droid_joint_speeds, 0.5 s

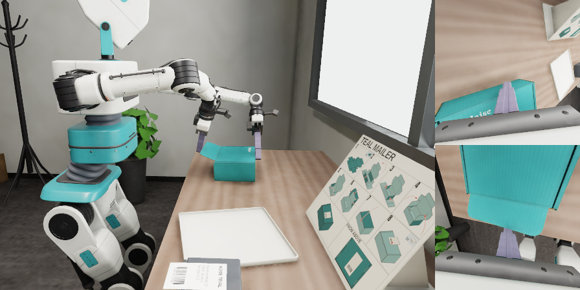R joints 100 -4 -110 79 122 -54 79, 376 172 885, -18 36 -92, -16 -93 -33, 0. L joints 82 24 -90 41 120 -74 4, 627 147 861, 0 -53 -85, -11 -84 53, 0. Torso joints 338. Base. Camera 449 -1126 1249, 0 97 -26, 100 0 1

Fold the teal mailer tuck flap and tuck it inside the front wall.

[-0.05, 0.00, 0.08, 0.09, 0.10, -0.05, 0.00, 1.00, 0.02, -0.01, 0.01, -0.03, -0.03, 0.09, 0.00, 0.88, 0.001, 0.001, 0.000, -0.001]
